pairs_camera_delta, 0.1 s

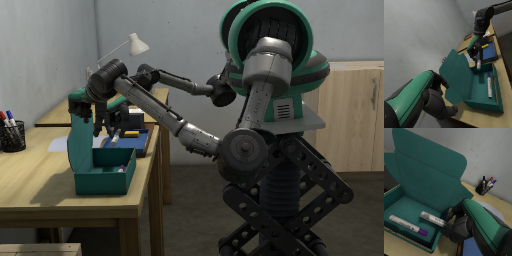R -242 20 1474, 1 100 -3, -100 1 0, 5, tips 15 31 125, 16 59 125, 7 44 67, -10 42 59, -22 40 54. L -256 -8 1173, -18 83 52, 54 53 -65, 30, tips 15 -15 125, 16 -78 125, 6 -44 74, -10 -40 66, -22 -39 59. Base. Camera 520, -2 -96 -27

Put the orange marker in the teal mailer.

R: position x=-9 y=+16 z=-51 rotation rx=-0.1 ry=-0.4 rz=+1.3 grip=-5 thumb thumb_x=+1 thumb_y=+6 thumb_z=-2 index index_x=+0 index_y=-5 index_z=-2 middle middle_x=+0 middle_y=+0 middle_z=-1 little little_x=+0 little_y=+0 little_z=+0 | L: position x=+0 y=+0 z=+0 rotation rx=+0.1 ry=+0.0 rz=+0.0 grip=+1 thumb thumb_x=+0 thumb_y=+0 thumb_z=+0 index index_x=+0 index_y=+0 index_z=+0 middle middle_x=+0 middle_y=+0 middle_z=+0 ring ring_x=+0 ring_y=+0 ring_z=+0 little little_x=+0 little_y=+0 little_z=+0 | base forward=+0 left=+0 turn_left=+0.0
